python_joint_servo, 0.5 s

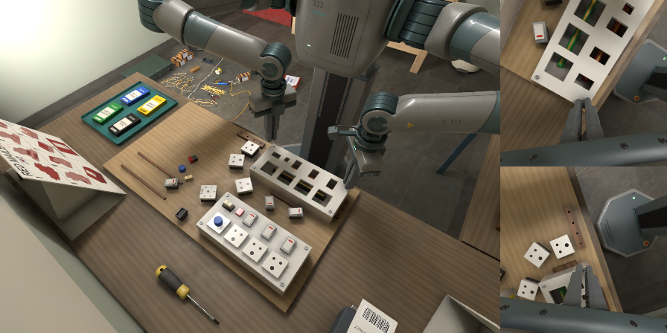R joints 99 17 -102 124 -89 77 -135, 433 -9 100, 0 0 -100, -87 49 0, 7. L joints 110 53 -123 135 87 -70 -153, 436 265 76, 0 0 -100, -78 -62 0, 7. Torso joints 711. Base. Camera 950 320 727, -48 -39 -79, -60 80 -3
right.servo_j([1.723, 0.300, -1.784, 2.160, -1.546, 1.352, -2.361])
right.gripper.move(0.007)
left.servo_j([1.919, 0.929, -2.145, 2.350, 1.513, -1.220, -2.666])
left.gripper.move(0.007)
torso.move(0.711)
base.move(0.000, 0.000, 0.000)

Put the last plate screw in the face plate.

right.servo_j([1.696, 0.265, -1.784, 2.135, -1.577, 1.350, -2.673])
right.gripper.move(0.000)
left.servo_j([1.918, 0.928, -2.146, 2.349, 1.511, -1.219, -2.663])
left.gripper.move(0.000)
